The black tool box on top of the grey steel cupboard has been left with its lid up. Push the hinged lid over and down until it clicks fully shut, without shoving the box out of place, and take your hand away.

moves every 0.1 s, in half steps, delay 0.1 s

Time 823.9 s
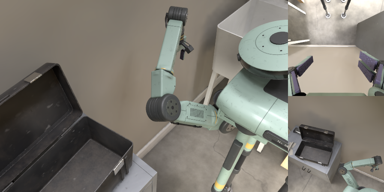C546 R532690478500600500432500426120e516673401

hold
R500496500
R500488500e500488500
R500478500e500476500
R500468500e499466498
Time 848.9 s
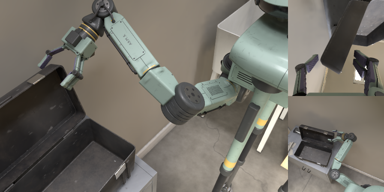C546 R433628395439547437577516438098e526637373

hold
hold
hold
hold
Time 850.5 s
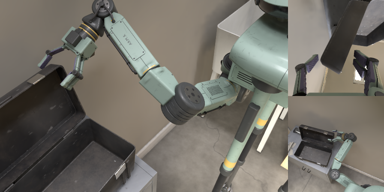C546 R433628395439547437577516438098e526637373

hold
hold
hold
hold
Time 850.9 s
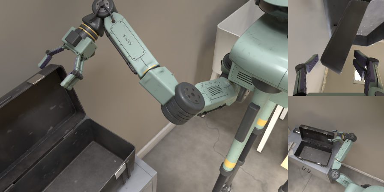C546 R433628395439547437577516438098e526637373

hold
hold
hold
hold
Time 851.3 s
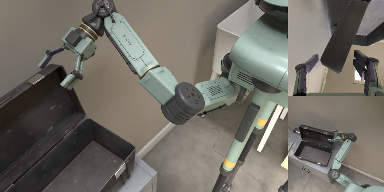C546 R433628395439547437577516438098e526637373

hold
hold
hold
hold
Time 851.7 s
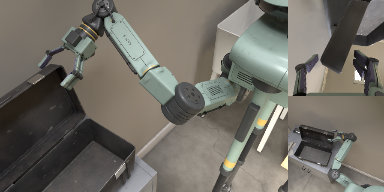C546 R433628395439547437577516438098e526637373

hold
hold
hold
hold
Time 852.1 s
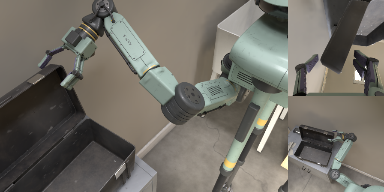C546 R433628395439547437577516438098e526637373

hold
hold
hold
hold
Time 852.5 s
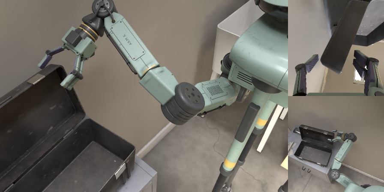C546 R433628395439547437577516438098e526637373

hold
hold
hold
hold
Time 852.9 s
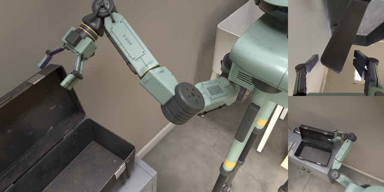C546 R433628395439547437577516438098e526637373

hold
hold
hold
hold
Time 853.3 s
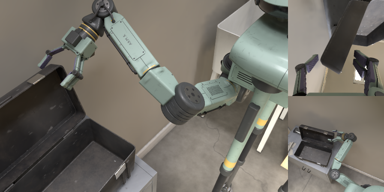C546 R433628395439547437577516438098e526637373

hold
hold
hold
hold
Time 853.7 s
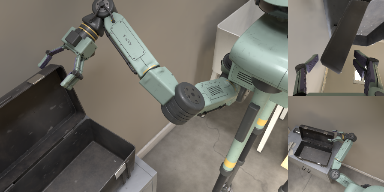C546 R433628395439547437577516438098e526637373

hold
hold
hold
hold
